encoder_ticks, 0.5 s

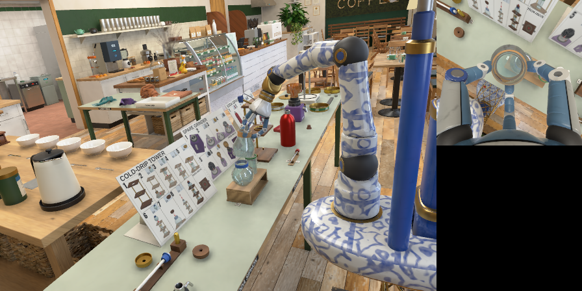R joints 65 2 34 109 31 59 48, 473 -115 1107, 42 29 -86, 2 -95 -31, 48, tips 0 -38 146, 33 19 146, -17 10 144. Torso joints 511. Base. Camera 5 980 1535, 46 -81 -36, -89 -45 -12
2786,2073,2440,3292,2400,2722,2599,48,0,-38,146,33,19,146,-17,10,144,511,0,0,2048

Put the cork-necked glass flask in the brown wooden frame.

2840,2164,2343,3211,2376,2720,2601,33,0,-25,143,19,2,140,-14,9,144,511,0,0,2048
